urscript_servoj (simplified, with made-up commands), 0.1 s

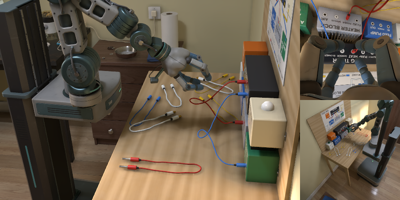R joints 61 -71 -14 148 -8 -3 -53, 523 -26 999, 71 28 -64, 16 83 53, 38, tips 0 -29 157, 29 0 158, 0 28 158, -29 0 157. Torso joints 561. Base. Camera 676 -1212 1551, -24 85 -47, 97 25 -5
servoj([1.0669, -1.2477, -0.2521, 2.5758, -0.1451, -0.0454, -0.9292])
rq_move(195)
set_thumb([0.000, -0.029, 0.157])
set_index([0.029, 0.000, 0.158])
set_middle([0.000, 0.028, 0.158])
set_ring([-0.029, 0.000, 0.157])
set_torso([0.561])
set_base([0.000, 0.000, 0.0000])

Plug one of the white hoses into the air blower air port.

servoj([1.2953, -1.4579, -0.1529, 2.5742, -0.2743, -0.0690, -1.0712])
set_ring([-0.028, 0.000, 0.157])
set_torso([0.560])
set_base([0.000, 0.000, 0.0004])
